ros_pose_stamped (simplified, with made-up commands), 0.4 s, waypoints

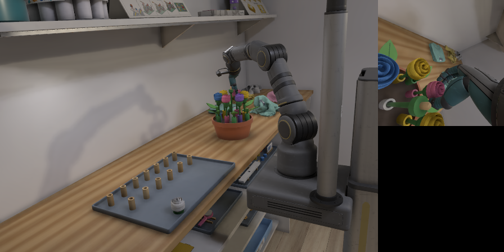R 443 -388 208, -18 -10 -98, 51 -86 0, 41, tips 12 12 104, 20 65 105, 5 66 106. Base. Camera -167 1029 524, 51 -81 -30, -85 -51 -8
pose: {position: {x: 0.4431, y: -0.3882, z: 0.2082}, orientation: {x: 0.960, y: 0.261, z: -0.101, w: 0.026}}
gripper: {position: 0.0413}
thumb: {thumb_x: 0.0120, thumb_y: 0.0117, thumb_z: 0.1045}
index: {index_x: 0.0205, index_y: 0.0652, index_z: 0.1052}
middle: {middle_x: 0.0046, middle_y: 0.0660, middle_z: 0.1056}
base: {forward: 0.0000, left: 0.0000, turn_left: 0.000}

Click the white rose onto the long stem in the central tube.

pose: {position: {x: 0.4447, y: -0.3798, z: 0.2522}, orientation: {x: 0.958, y: 0.267, z: -0.099, w: 0.027}}
gripper: {position: 0.0544}
thumb: {thumb_x: 0.0129, thumb_y: 0.0055, thumb_z: 0.1045}
index: {index_x: 0.0205, index_y: 0.0722, index_z: 0.1052}
middle: {middle_x: 0.0051, middle_y: 0.0735, middle_z: 0.1056}
base: {forward: 0.0000, left: 0.0001, turn_left: 0.000}
